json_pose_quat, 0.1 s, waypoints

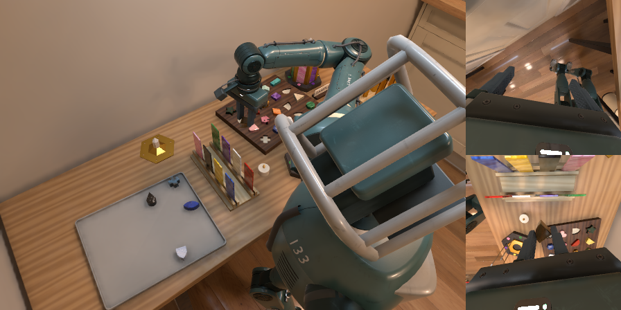R 240 -414 198, 1 1 -100, 78 -63 0, 30. L 311 362 233, 0 0 -100, 0 -100 0, 110. Base. Camera 208 295 922, 6 -62 -78, -99 -10 0
{"right": {"position": [0.240, -0.414, 0.198], "rotation": [0.001, -0.902, -0.432, -0.006], "gripper": 0.030}, "left": {"position": [0.311, 0.362, 0.233], "rotation": [0.000, 1.000, 0.000, 0.000], "gripper": 0.110}, "base": [0.000, 0.000, 0.000]}

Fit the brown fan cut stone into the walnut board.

{"right": {"position": [0.197, -0.492, 0.192], "rotation": [-0.003, -0.839, -0.544, 0.000], "gripper": 0.000}, "left": {"position": [0.312, 0.362, 0.233]}}
